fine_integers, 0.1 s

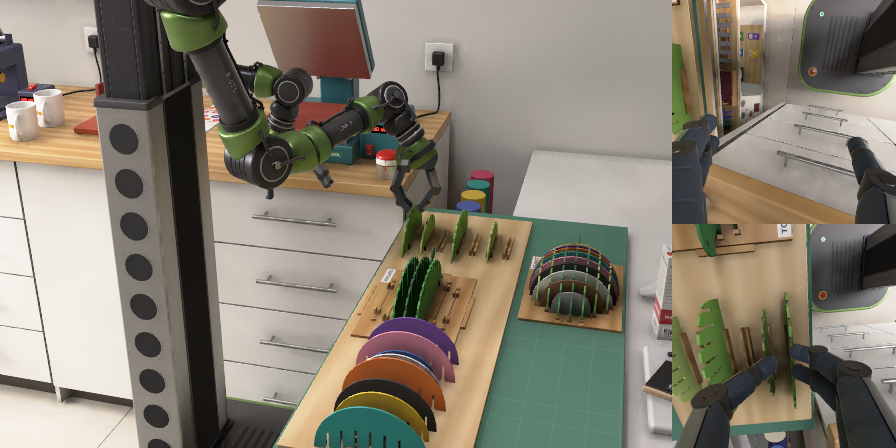R 390 194 108, -2 -1 -100, -100 0 2, 13, tips 0 -16 145, 12 14 147, -12 14 147. L 110 223 111, 31 0 -95, -95 0 -31, 126, tips 0 75 145, 12 -74 147, -12 -74 147. Base. Camera 768 -1591 859, -27 87 -40, 96 29 -2
38983,19388,10793,22115,-22074,-142,1267,0,-1557,14548,1151,1413,14670,-1151,1427,14662,10951,22280,11074,-20531,20523,-3239,12610,0,7517,14544,1151,-7407,14654,-1152,-7407,14654,0,0,0

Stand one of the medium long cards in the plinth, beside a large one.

37918,22261,10644,22257,-22202,16,1243,0,-1583,14556,1152,1361,14672,-1151,1436,14670,10947,22300,11064,-20529,20522,-3250,12610,0,7519,14542,1151,-7410,14652,-1152,-7410,14652,-1,-5,-3
